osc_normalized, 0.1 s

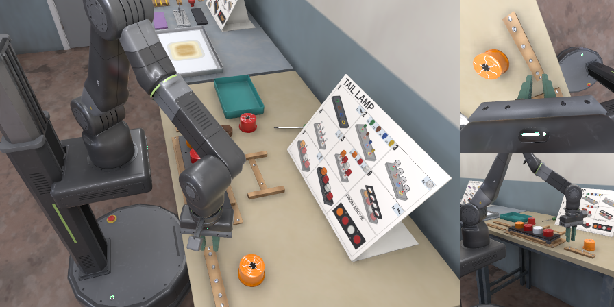R 295 -469 62, 0 0 -100, -94 35 0, 20. Base. Camera 236 -891 760, 18 70 -69, 97 -25 0

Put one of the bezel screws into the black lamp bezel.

[-0.001, 0.001, -0.034, 0.000, 0.000, 0.000, 0.63, 0.000, 0.000, 0.000]
